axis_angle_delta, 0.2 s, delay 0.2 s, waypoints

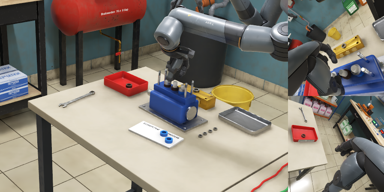R 480 -175 263, 0 0 -100, 100 0 0, 96, tips 17 -13 122, 29 106 123, 6 107 125, -18 107 121. L 535 216 141, 12 -7 -99, 45 89 -1, 19, tips 18 -22 107, 26 -71 109, 6 -44 74, -13 -40 67. Base. Camera 634 1745 787, 0 -90 -43, -100 -3 5

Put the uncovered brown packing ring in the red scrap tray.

right position: 0.0 0.0 0.0
left position: 0.1 0.1 -0.4; rotation: 0.72 -0.49 0.49 0.1; gripper: 1.8; thumb: 0.0 0.0 0.0; index: 0.0 -0.1 0.0; middle: 0.0 0.0 0.0; ring: 0.0 0.0 0.0
base: 0.0 0.0 0.0
